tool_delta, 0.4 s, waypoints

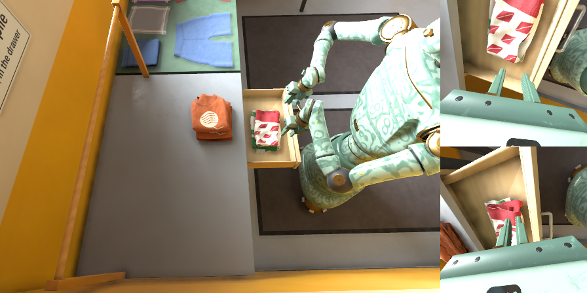R 334 1068 734, -36 93 -1, 93 36 1, 10. L 306 1047 540, -26 97 -1, 97 26 2, 34. Base. Camera 1896, -1 91 41, 100 1 0

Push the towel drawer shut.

R508515495509501501501 L471500475506500500521 B500500500
